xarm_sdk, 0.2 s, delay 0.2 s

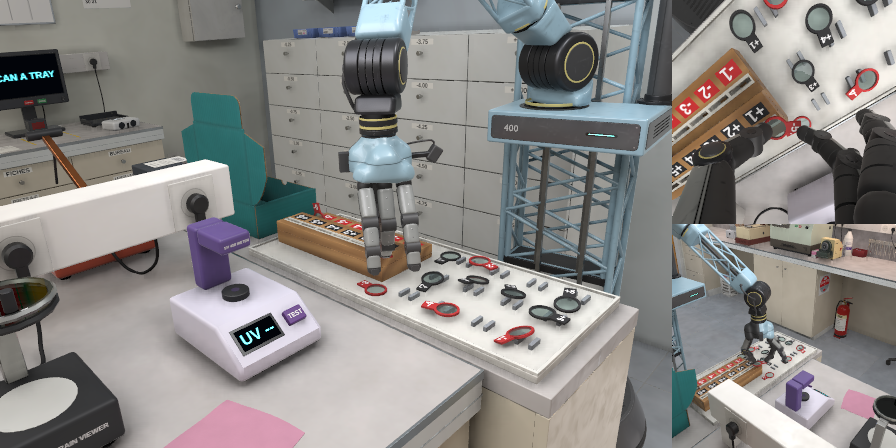R 756 -25 90, 0 1 -100, 70 72 1, 32, tips 0 -28 176, 30 101 173, 0 28 179, -30 100 174. Camera 1427 468 430, -70 -62 -35, -65 76 -5
arm.set_servo_cartesian([755.6, -25.0, 90.1, 179.6, -0.4, 135.8])
arm.set_gripper_position(180)
arm.move_thumb(0.0, -27.8, 176.3)
arm.move_index(30.3, 100.9, 173.2)
arm.move_middle(0.0, 27.8, 178.6)
arm.move_ring(-30.3, 99.6, 173.5)

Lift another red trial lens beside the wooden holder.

arm.set_servo_cartesian([755.9, -25.1, 85.1, 179.7, -0.6, 135.8])
arm.set_gripper_position(98)
arm.move_thumb(0.0, -29.8, 175.3)
arm.move_index(30.3, 115.6, 164.3)
arm.move_middle(0.0, 26.8, 177.6)
arm.move_ring(-30.3, 116.9, 163.4)
